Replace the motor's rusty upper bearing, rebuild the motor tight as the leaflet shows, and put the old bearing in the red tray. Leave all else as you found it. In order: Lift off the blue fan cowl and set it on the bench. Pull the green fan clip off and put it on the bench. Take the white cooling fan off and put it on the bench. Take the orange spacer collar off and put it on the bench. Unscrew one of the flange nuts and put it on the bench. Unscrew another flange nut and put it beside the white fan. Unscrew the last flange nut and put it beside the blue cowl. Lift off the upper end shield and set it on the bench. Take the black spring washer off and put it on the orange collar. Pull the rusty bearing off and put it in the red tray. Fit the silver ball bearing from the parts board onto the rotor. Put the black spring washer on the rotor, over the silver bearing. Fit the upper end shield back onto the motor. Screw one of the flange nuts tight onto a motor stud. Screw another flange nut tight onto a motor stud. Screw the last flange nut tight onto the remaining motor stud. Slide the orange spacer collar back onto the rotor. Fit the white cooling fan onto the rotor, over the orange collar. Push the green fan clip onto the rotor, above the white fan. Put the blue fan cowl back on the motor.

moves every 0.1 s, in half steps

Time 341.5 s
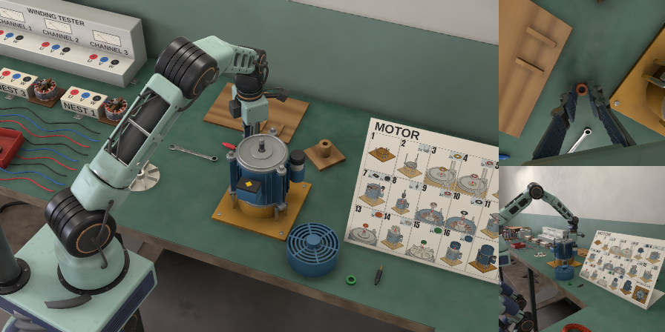C546 R493831586500600500540500408021e465712518

R502420496e488470471
R501394494
R502382488
R501380480499500502500
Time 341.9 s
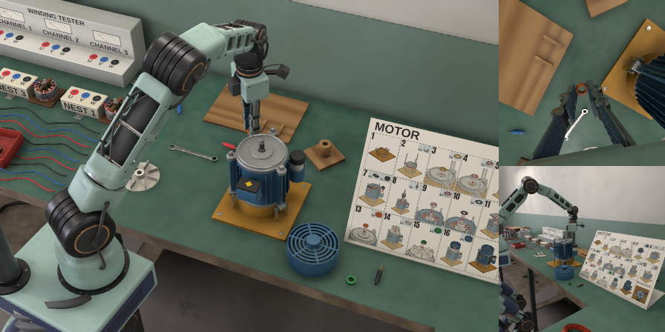C546 R493809584501600501540501408021e460703510

R503382470
R505386457
R509396441
R513404425499502502500
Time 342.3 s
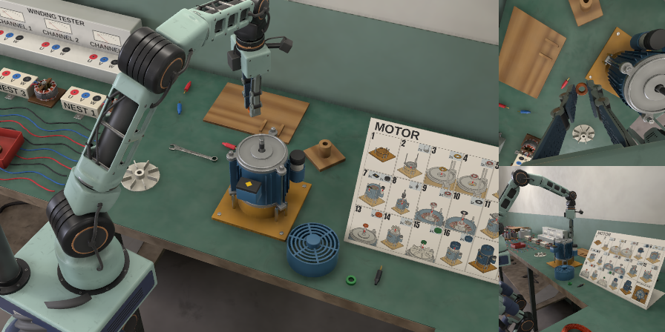C546 R495784575501600501540501408021e452693500

R513424407
R514446397
R515468392
R515488395
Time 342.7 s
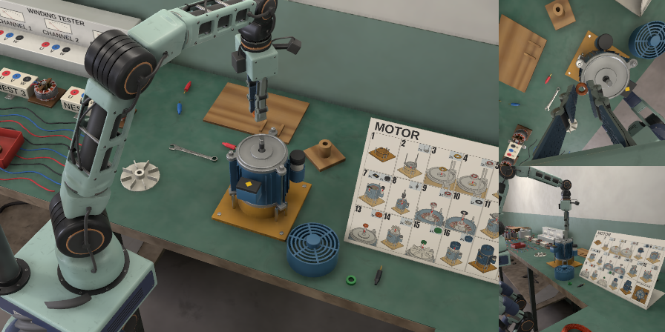C546 R498771553500600501539501408021e441686487

R511508424
R506520463
R504516488
hold
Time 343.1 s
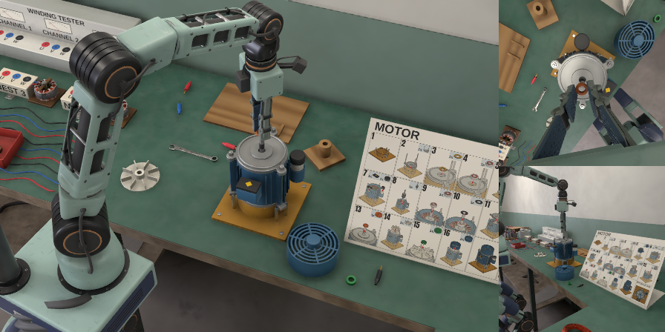C546 R500774542500600501539501408021e437684484

hold
hold
R500510500
R501516498
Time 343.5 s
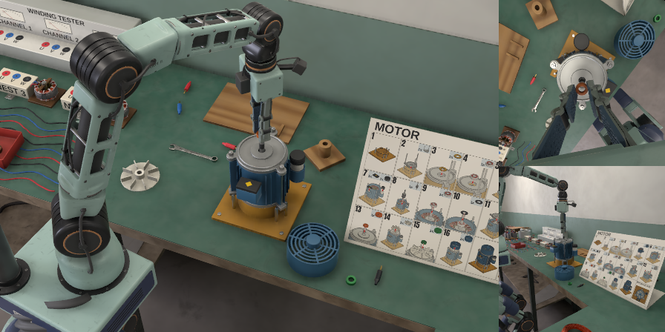C546 R500775542500600500539500408021e437684484

R501518498
R500514500
R500508500
hold
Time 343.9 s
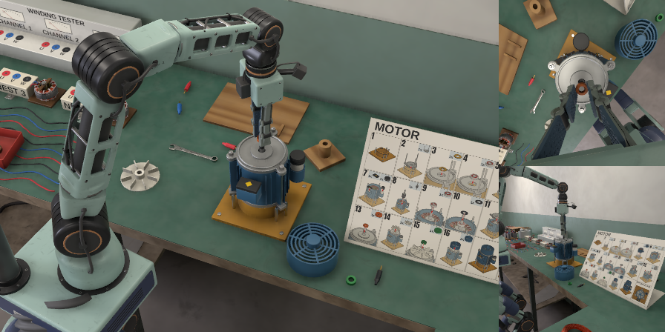C546 R500778542500600500539500408021e438684484

hold
R500520500e511502497
R500538500
R500540500
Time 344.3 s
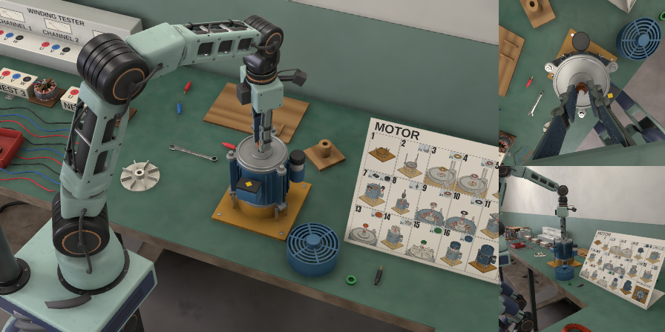C546 R500783542500600500539500408021e440685484

R500530500
R500516500
hold
R500500500500498500500
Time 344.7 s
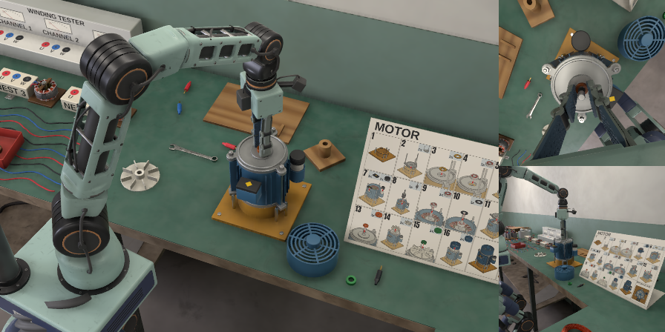C546 R500786542500600500539500408021e441685484

hold
hold
R500500500500500500516
hold
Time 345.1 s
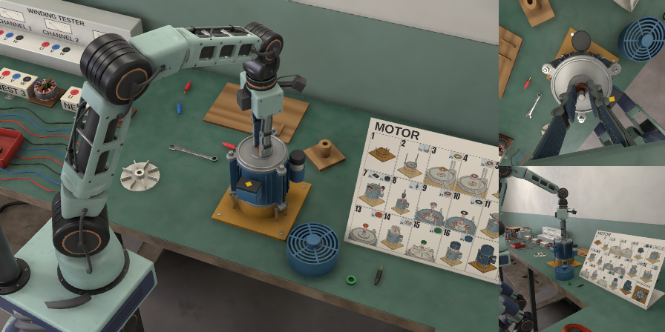C546 R500786542500600500540500408024e441685484

hold
hold
R500496500
R500478500
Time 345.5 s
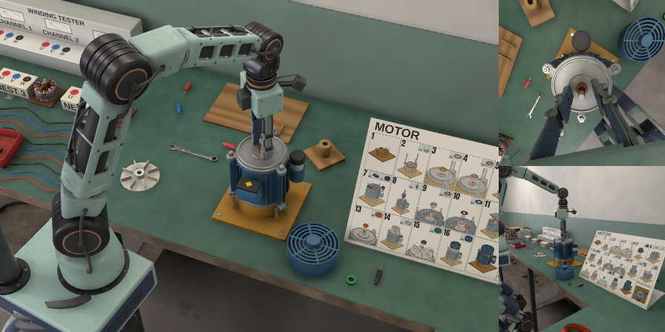C546 R500785542500600500540500408038e441685484

R500458500
R495446502
R484444505
R450460517
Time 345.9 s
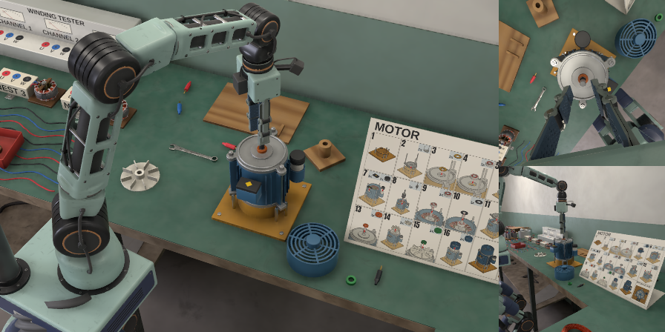C546 R497774543500600501540500408038e437684483

R413482526
R389496534
R381498536500502500540
R379500535500502500540
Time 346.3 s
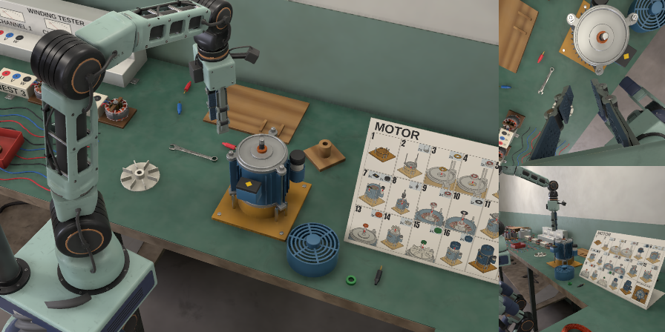C546 R473772550501600500539500408040e423681482

R380502533499500502540
R381508536501500503540
R383520537501500503540
R385540536501500503540
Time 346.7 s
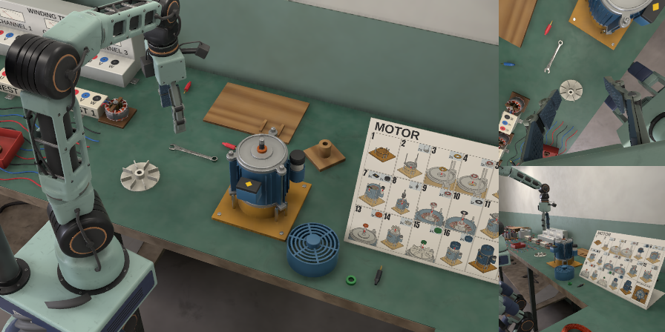C546 R446776557500600500539500408091e413680480

R394558532499500502528
R413578526
R426596524
R445610518e562512549
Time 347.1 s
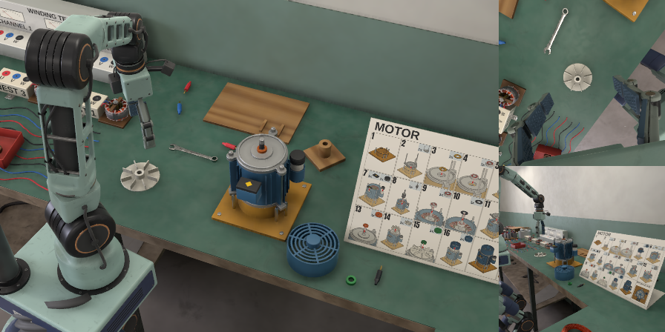C546 R428794563500600499539499408112e419681486

R459618512e572520561
R473622508e571530572
R485616508e557534576
R494592503503500499500e539530562
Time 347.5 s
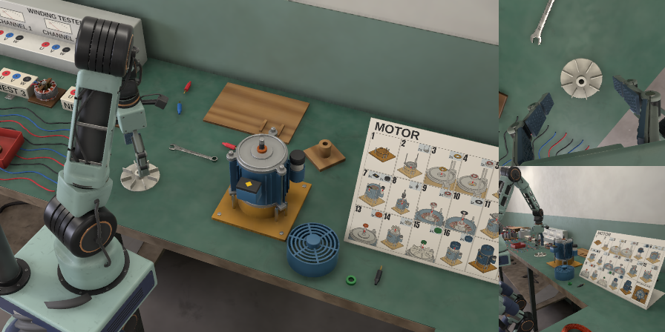C546 R422820564500600499539499408112e433687502

R498560499
R500528500
R502508501
hold
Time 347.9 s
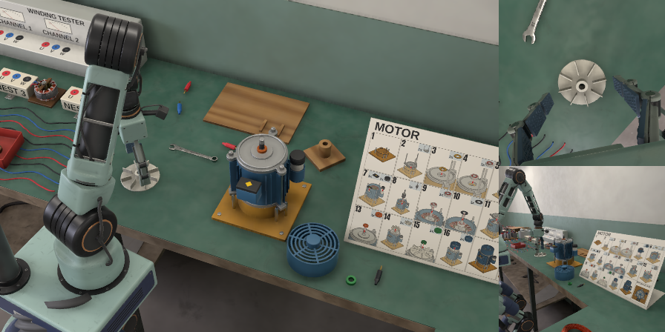C546 R422826564500600500539500408112e436690508

hold
R500500500
R500504500
R500520500
R500534500
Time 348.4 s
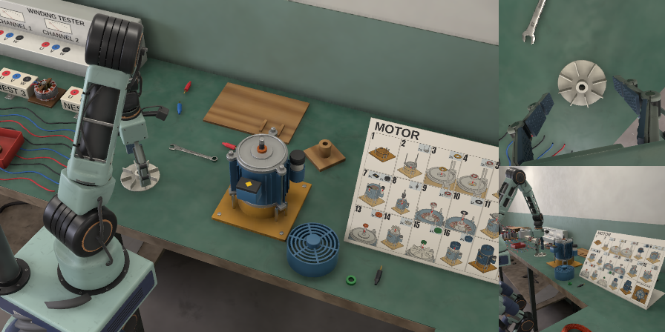C546 R422827564500600501539500408112e437691509

R501536498
R500530500
R500518500
R500506500500500500476
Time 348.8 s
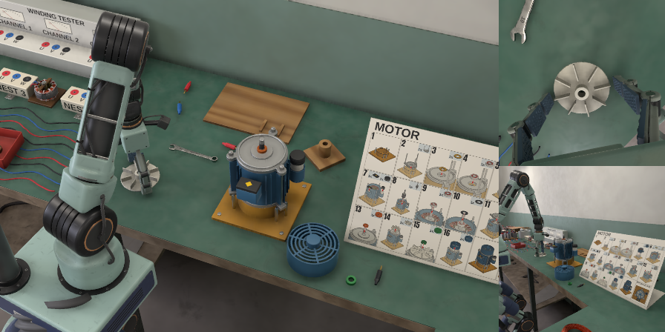C546 R422834564500600500539500408112e438693514

hold
hold
hold
hold
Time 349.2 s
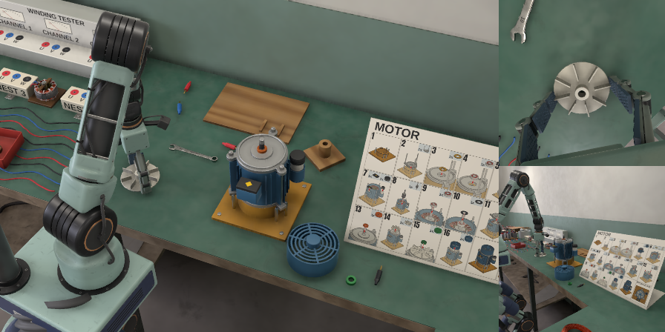C546 R422834564500600500539500408099e438693514

hold
hold
hold
R500482500
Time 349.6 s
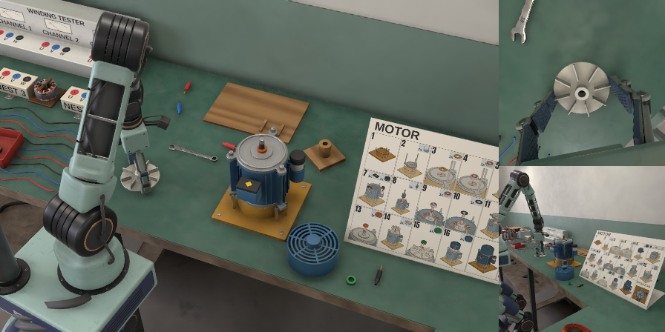C546 R422834564500600500539500408098e438693514

R500458500
R503424499
R507400499
R513386498
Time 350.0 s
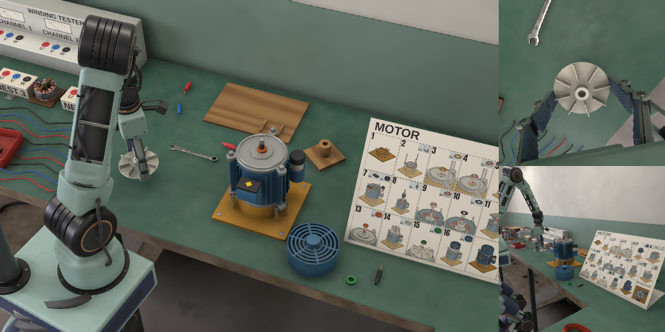C546 R423818564500600501539501408098e433687502

R519386494
R530384491
R541392488
R554400484
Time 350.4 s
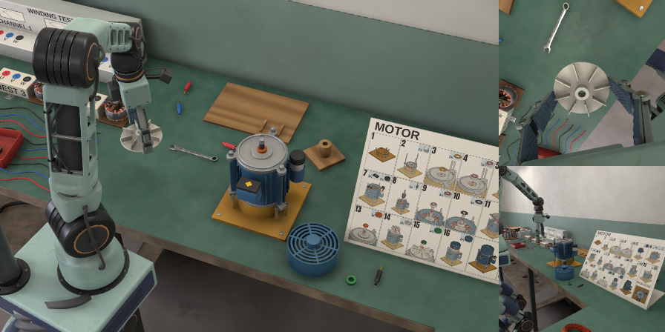C546 R429794562500600501539501408098e419681486

R570406479
R584422475
R595440471
R607456469
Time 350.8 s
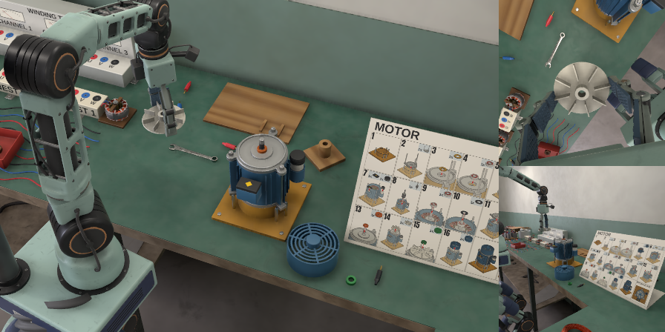C546 R446776557500600501539501408098e413680480

R610472468500500500500
R613486467
R616494465
R614500465
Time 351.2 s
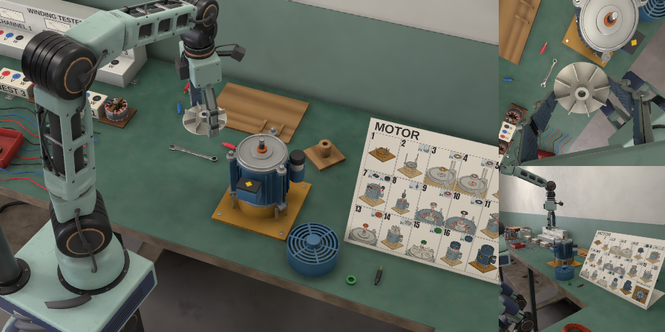C546 R471772550499600501539501408098e421680481

R614502465e563510504
R610502468
R599504471
R565514480
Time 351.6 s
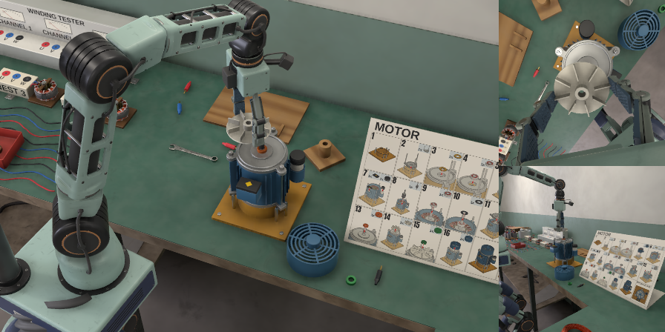C546 R495773543499600501539501408098e435683483

R535520489
R514514496
hold
hold
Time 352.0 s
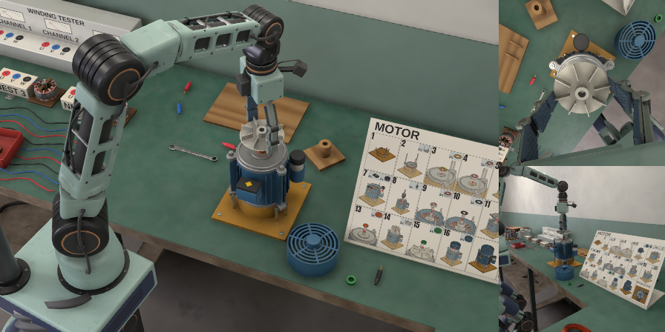C546 R500776542500600501539501408098e438684483

hold
hold
R500510500
R500520500
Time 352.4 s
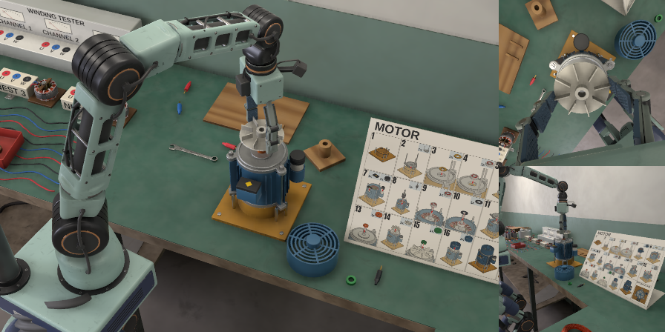C546 R500776542500600501539501408098e438684483

R500522500
R499520502
R499520502
R500526500
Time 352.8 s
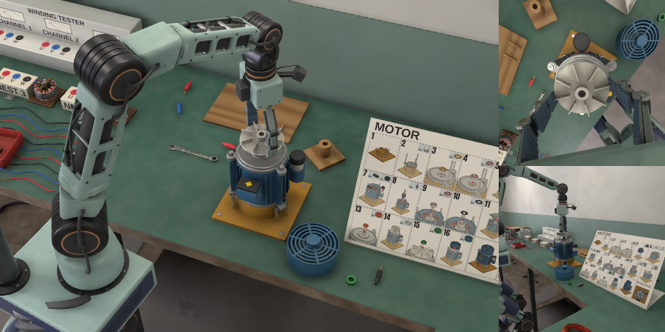C546 R500780542501600501539501408098e439684483

R500524500
hold
hold
hold
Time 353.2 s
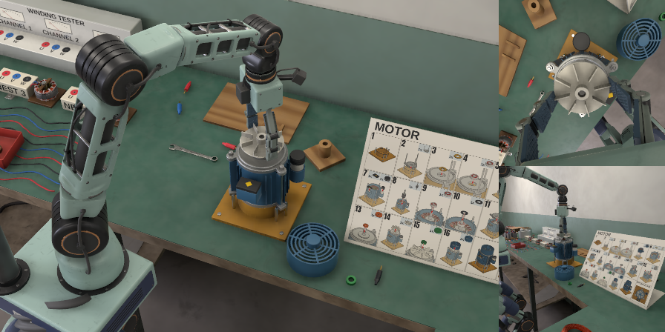C546 R500781542500600501539501408098e440685483

R500520500
R500530500
R500536500
R500538500
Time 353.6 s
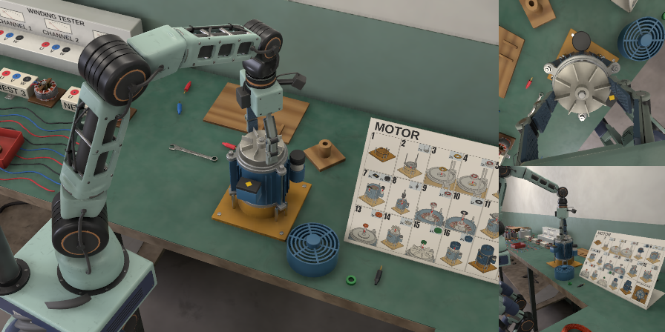C546 R500785542500600501539501408098e441685484

R500538500
R500536500
hold
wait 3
R500528500
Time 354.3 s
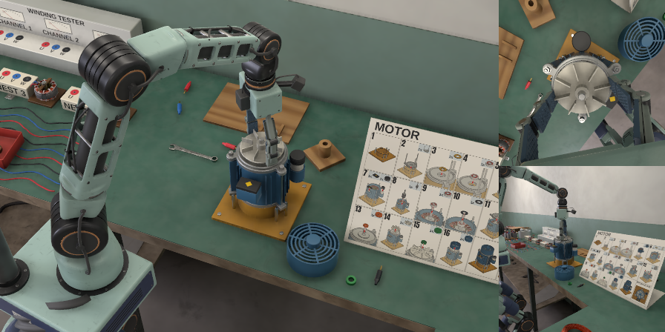C546 R500786542501600501539501408098e441685484

R500518500
R500508500
R500498500
hold
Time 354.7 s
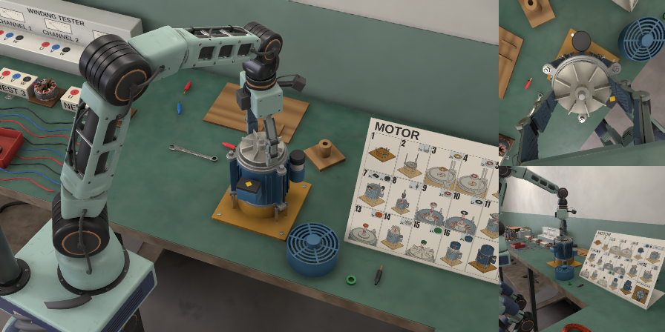C546 R500786542500600501539501408098e441685484

hold
R500498500500500500514
hold
R500498500
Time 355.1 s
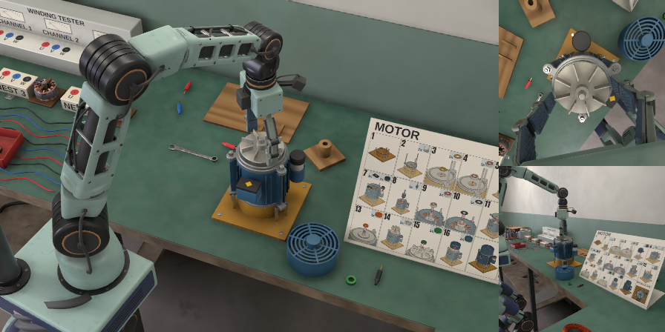C546 R500785542500600501539501408110e441685484

hold
R500498500
R500482500
R501462498
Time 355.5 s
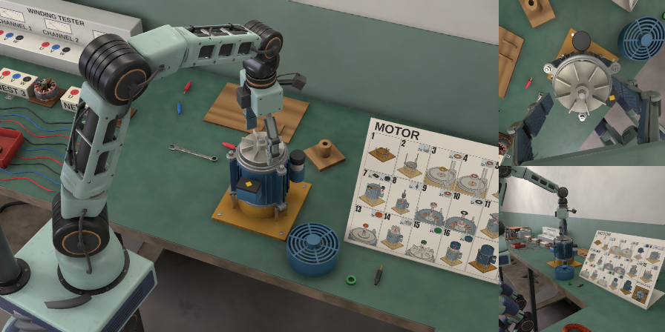C546 R500784542500600501539501408112e440685484

R507446490500502500500
R516442479
R538460454499506502500
R558486429499510502460
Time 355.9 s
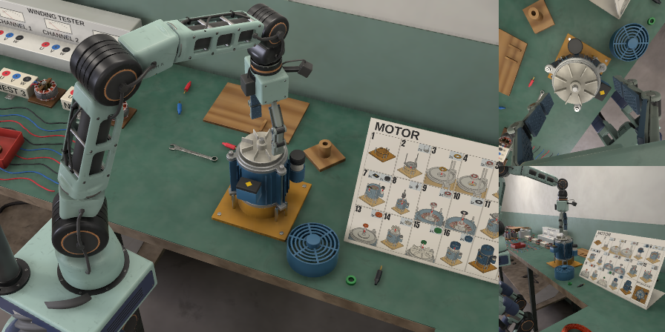C546 R504773537500600501537501407112e438684482

R573498414500510500460e526506477
R575500411500510500460
R577502407500512500460
R574508408498512499460
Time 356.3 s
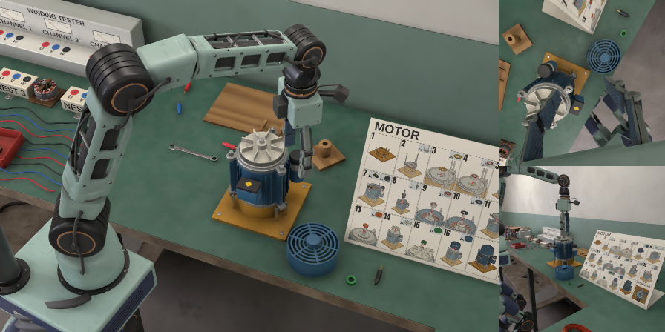C546 R521772518499600501529501404077e445686477

R574516408498512499460
R574528413500512500500
R568548419499510497500
R563566425499508497500
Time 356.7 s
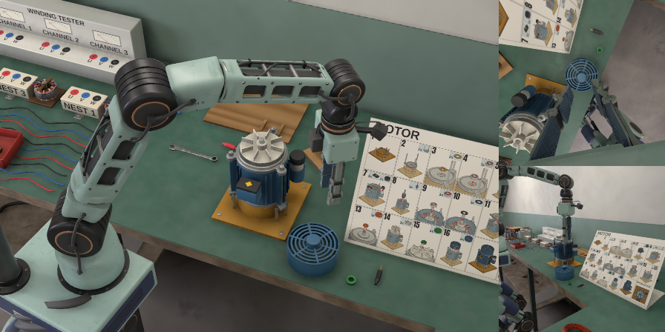C546 R537779498499600501521501402037e455691473

R551582439498508499500e553532474
R541596449498506499500
R532608461499504497500
R523612474501504498500
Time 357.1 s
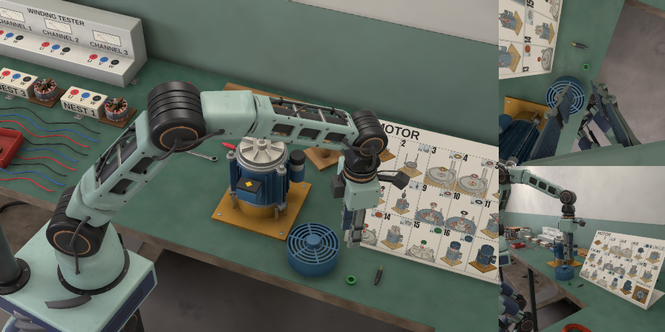C546 R547799487499600501516501401037e467698468

R513614484
R508610489
R504582497
R500552500
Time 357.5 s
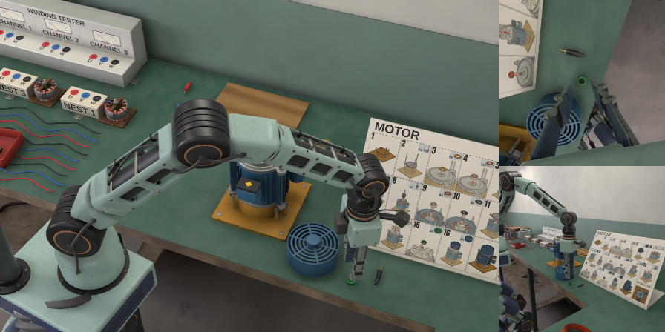C546 R549822484499600501515501401037e476706467

R499526502
hold
hold
hold
hold
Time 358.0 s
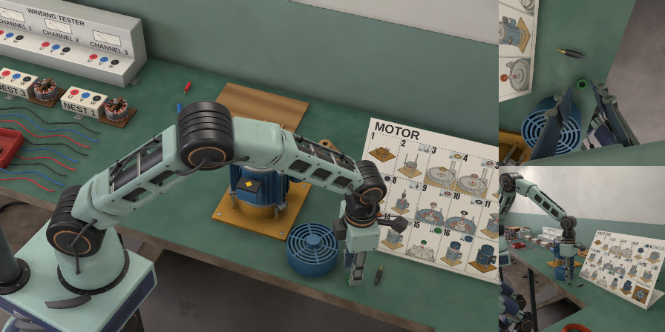C546 R549825484500600501515501401037e477707467

R500516500
R501530498
R501532498
R500526500
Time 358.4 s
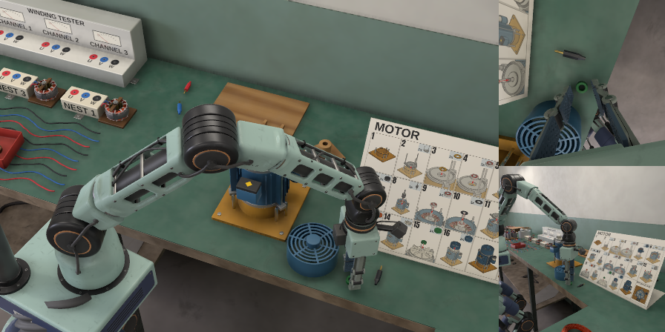C546 R549830484500600501515501401037e479710468

hold
R500504500498500499475
hold
hold
